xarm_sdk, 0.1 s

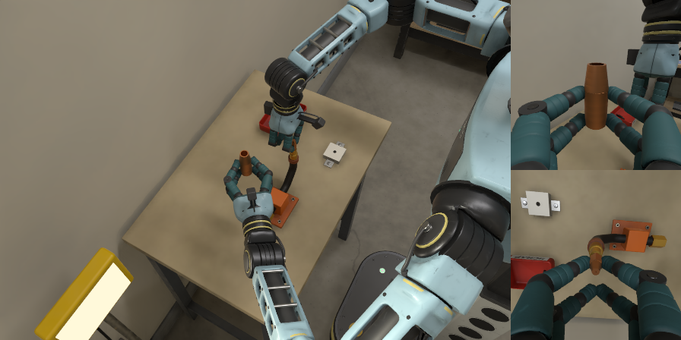R 475 -5 986, 0 0 -100, -8 100 0, 8, tips 19 -12 131, 19 12 131, -19 7 129, -19 -6 129. L 499 141 1048, 64 -77 0, -77 -64 0, 19, tips 18 18 130, 19 -17 130, -19 -17 130, -19 18 130. Base. Camera 162 584 1904, 31 -44 -84, -86 -50 -6
right.set_servo_cartesian([475.5, -5.0, 985.6, -179.8, -0.2, -175.4])
right.set_gripper_position(63)
right.move_thumb(18.7, -12.1, 130.6)
right.move_index(18.6, 12.4, 130.6)
right.move_middle(-18.6, 6.7, 128.8)
right.move_ring(-18.6, -5.8, 128.9)
left.set_servo_cartesian([499.3, 140.9, 1047.7, 78.7, -89.8, 50.8])
left.set_gripper_position(145)
left.move_thumb(18.2, 18.0, 130.1)
left.move_index(18.6, -17.3, 130.1)
left.move_middle(-18.6, -17.5, 130.2)
left.move_ring(-18.6, 17.7, 130.3)
base.move(0.0, 0.0, 0.0)

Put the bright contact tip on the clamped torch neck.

right.set_servo_cartesian([475.5, -4.6, 984.9, -180.0, -0.1, -173.1])
right.set_gripper_position(112)
right.move_thumb(18.5, -15.6, 130.4)
right.move_index(18.6, 15.9, 130.5)
right.move_middle(-18.6, 9.9, 128.6)
right.move_ring(-18.6, -9.5, 128.7)
left.set_servo_cartesian([499.6, 140.8, 1047.7, 79.9, -89.8, 49.6])
left.set_gripper_position(32)
left.move_thumb(18.3, -7.1, 118.2)
left.move_index(17.6, 22.6, 102.1)
left.move_middle(-18.6, 23.6, 101.1)
left.move_ring(-19.6, -22.5, 103.3)
base.move(-0.1, -0.1, 0.0)
